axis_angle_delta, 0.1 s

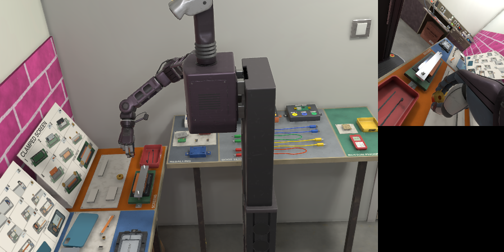R 412 -268 81, 1 -1 -100, 4 100 0, 21, tips 13 22 104, 20 55 105, 5 57 105, -8 34 48, -18 34 44. Base. Camera 0 1174 1072, 9 -85 -51, -100 -6 -8

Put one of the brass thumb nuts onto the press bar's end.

position: -2.0 1.8 0.1; rotation: 0.01 0.06 1.00 9.5; gripper: 0.6; thumb: 0.1 1.5 -0.4; index: -0.1 -0.7 -0.2; middle: 0.0 -0.7 -0.3; ring: 0.0 0.0 0.0; little: 0.0 0.0 0.0
base: 0.0 0.0 0.0
